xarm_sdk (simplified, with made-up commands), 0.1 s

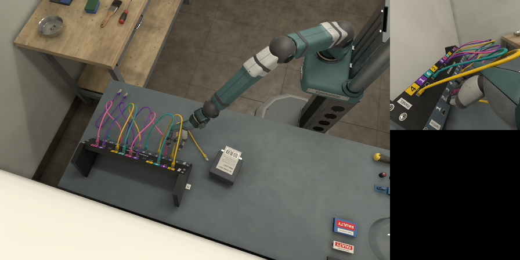R 615 621 963, 3 82 -57, 100 -3 2, 14, tips 15 27 124, 15 68 125, 6 44 76. Base. Camera 356 938 2090, 16 -34 -93, -95 -30 -5
arm.set_servo_cartesian([614.7, 621.3, 962.9, 178.4, -55.3, 89.8])
arm.set_gripper_position(126)
arm.move_thumb(15.1, 27.0, 124.2)
arm.move_index(15.2, 68.3, 125.4)
arm.move_middle(5.9, 44.2, 75.9)
base.move(0.0, 0.0, 0.0)

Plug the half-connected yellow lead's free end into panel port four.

arm.set_servo_cartesian([613.3, 621.7, 963.2, 178.6, -55.2, 89.7])
arm.set_gripper_position(119)
arm.move_thumb(14.9, 26.6, 124.3)
arm.move_index(14.9, 66.7, 125.3)
arm.move_middle(5.9, 43.2, 74.1)
